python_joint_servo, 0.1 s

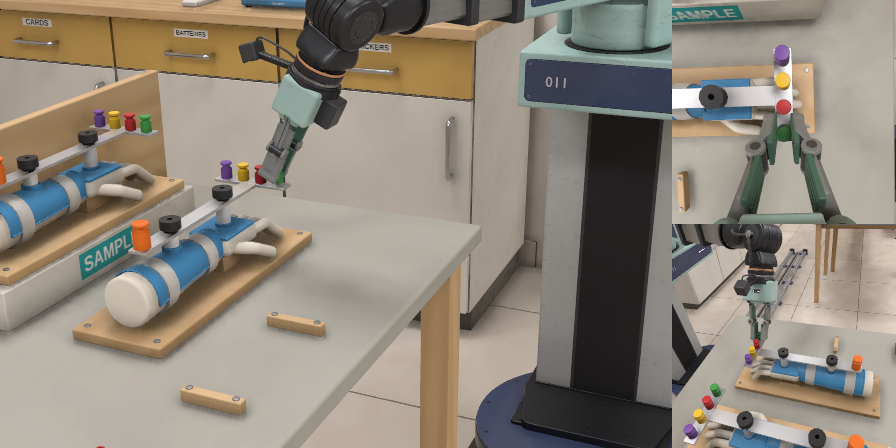R joints 22 90 64 64 -25 -80 -110, 595 -322 107, 0 -45 -89, -100 0 0, 13. Torso joints 615. Camera 1678 291 516, -84 -41 -37, -43 90 -2
arm.servo_j([0.382, 1.569, 0.064, 0.064, -0.436, -1.401, -1.914])
arm.gripper.move(0.013)
torso.move(0.615)

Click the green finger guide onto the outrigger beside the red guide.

arm.servo_j([0.383, 1.555, 0.064, 0.064, -0.437, -1.389, -1.909])
arm.gripper.move(0.000)
